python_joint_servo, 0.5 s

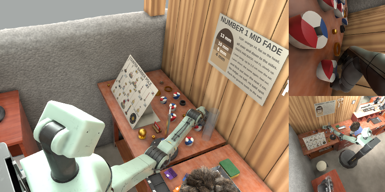R joints -15 56 45 2 -46 -60, 944 215 770, 60 -36 -72, 51 86 0, 17, tips 22 31 129, 23 82 130, 8 53 89, -13 48 80. Torso joints 403. Base. Camera -22 -377 1836, 47 61 -64, 81 -58 5
arm.servo_j([-0.265, 0.977, 0.780, 0.029, -0.800, -1.052])
arm.gripper.move(0.017)
arm.move_thumb(0.022, 0.031, 0.129)
arm.move_index(0.023, 0.082, 0.130)
arm.move_middle(0.008, 0.053, 0.089)
arm.move_ring(-0.013, 0.048, 0.080)
torso.move(0.403)
base.move(0.000, 0.000, 0.000)

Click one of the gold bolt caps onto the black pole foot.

arm.servo_j([-0.264, 0.978, 0.771, 0.035, -0.792, -1.057])
arm.gripper.move(0.011)
arm.move_thumb(0.022, 0.036, 0.129)
arm.move_index(0.023, 0.077, 0.130)
